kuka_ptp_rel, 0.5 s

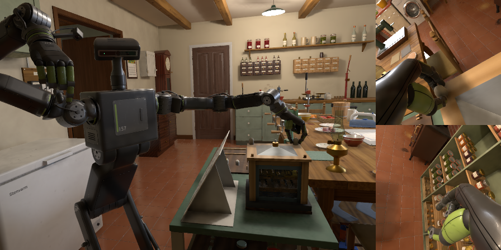R joints 10 117 25 109 112 -78 29, 375 -357 487, 0 0 -100, 100 0 0, 22, tips 15 21 124, 15 72 125, 6 43 74, -10 40 66, -21 39 60. L joints 77 66 -67 73 62 -67 41, 580 526 233, 4 -8 -100, -85 -53 1, 15, tips 15 -32 124, 24 -63 125, 6 -62 125, -11 -43 56, -22 -42 51. Torso joints 436. Base. Camera 1015 -582 514, -70 70 -17, 71 70 -4

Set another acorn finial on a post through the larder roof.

R: GRIP(21.5)
L: PTP_REL {A1 -0.06, A2 0.07, A3 -0.03, A4 0.13, A5 -0.01, A6 0.04, A7 0.10}
L: GRIP(31.4)
L: SET_thumb({thumb_x -0.4, thumb_y 11.0, thumb_z 0.3})
L: SET_index({index_x 0.0, index_y -7.2, index_z 0.2})
L: SET_middle({middle_x 0.0, middle_y -10.5, middle_z 0.2})
L: SET_ring({ring_x -0.2, ring_y 0.9, ring_z 3.9})
L: SET_little({little_x -0.4, little_y 1.0, little_z 2.9})
